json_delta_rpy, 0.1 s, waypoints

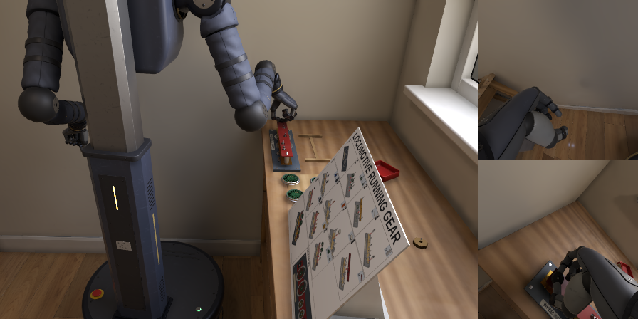R 369 -422 813, -6 12 -99, 38 -92 -14, 8, tips 17 31 107, 18 63 109, 6 45 70, -10 42 62, -22 41 56. L 204 317 706, 0 0 -100, -70 -72 0, 10, tips 15 -29 124, 15 -64 126, 6 -44 74, -10 -40 66, -22 -39 59. Base. Camera -1017 -492 1418, 86 14 -49, 17 -99 1

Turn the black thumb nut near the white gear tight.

{"right": {"position": {"x": 0.6, "y": 0.1, "z": -0.3}, "grip": 0.15, "thumb": {"thumb_x": 1.0, "thumb_y": -4.0, "thumb_z": -1.0}, "index": {"index_x": -1.0, "index_y": 4.0, "index_z": -1.0}, "middle": {"middle_x": 0.0, "middle_y": 0.0, "middle_z": -0.8}, "ring": {"ring_x": 0.0, "ring_y": 0.0, "ring_z": 0.2}, "little": {"little_x": 0.7, "little_y": 0.1, "little_z": -0.8}}, "left": {"position": {"x": 0.1, "y": -0.1, "z": 0.3}, "rotation": {"roll": 0.0, "pitch": 0.0, "yaw": -0.5}, "thumb": {"thumb_x": -0.1, "thumb_y": 0.5, "thumb_z": 0.1}, "index": {"index_x": 0.2, "index_y": 0.3, "index_z": -0.9}, "middle": {"middle_x": -0.1, "middle_y": 0.2, "middle_z": -1.8}, "ring": {"ring_x": 0.0, "ring_y": 0.0, "ring_z": 0.2}, "little": {"little_x": 0.3, "little_y": -0.2, "little_z": -0.5}}, "base": {"forward": -0.1, "left": 0.0, "turn_left": 0.0}}
